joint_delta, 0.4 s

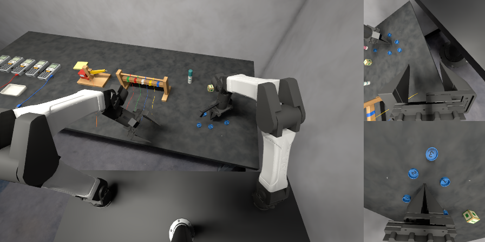R joints 16 37 88 54 93 76, 442 -153 34, 3 -4 -100, 87 50 1, 0. L joints 9 3 121 55 49 67, 291 119 160, -9 -65 -76, -85 44 -28, 75. Camera 22 1 691, 52 1 -85, 1 -100 0

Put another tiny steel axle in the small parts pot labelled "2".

R537441582420571420499
